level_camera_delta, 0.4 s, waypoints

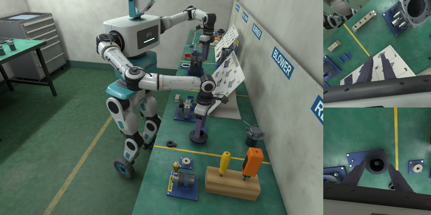R 192 637 704, 0 100 0, -44 0 -90, 74. L 302 495 1280, 0 100 0, 62 0 78, 26. Base. Camera 713, 0 58 81, 100 0 0

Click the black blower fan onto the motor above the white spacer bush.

R499520501500500500500 B500500500
